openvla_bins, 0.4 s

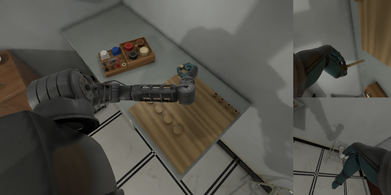R 342 646 322, 0 44 90, 95 -28 14, 96, tips 15 -12 123, 21 106 124, 4 106 125, -13 107 122. L 190 -161 707, -37 -60 71, -91 37 -17, 19, tips 15 -29 125, 24 -64 126, 7 -63 125, -10 -42 58. Base. Head 72 64. Camera 1501, 0 -44 -90

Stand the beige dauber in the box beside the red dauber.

128 128 128 128 128 128 255 128 128 128 128 128 128 128 128 128 128 128 128 58 98 142 129 108 84 13 128 128 128 128 128 128 128 128 128 128 128 128 128 128 128 128 128
